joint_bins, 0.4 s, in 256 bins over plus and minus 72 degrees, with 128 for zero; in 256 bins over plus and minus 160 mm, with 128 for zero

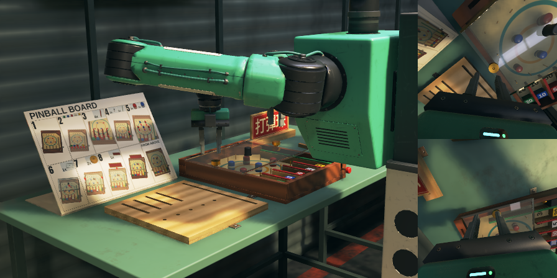R joints 75 59 -74 116 -96 96 153, 513 -287 114, 0 0 -100, -99 12 0, 37. L joints 99 28 -106 112 93 -77 -145, 498 67 93, 0 1 -100, -73 -68 0, 36. Torso joints 602. Base. Camera -605 1283 519, 66 -72 -23, -74 -67 -2

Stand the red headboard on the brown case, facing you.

132 130 130 98 128 130 93 57 131 153 124 134 127 127 134 236 129 128 128 128
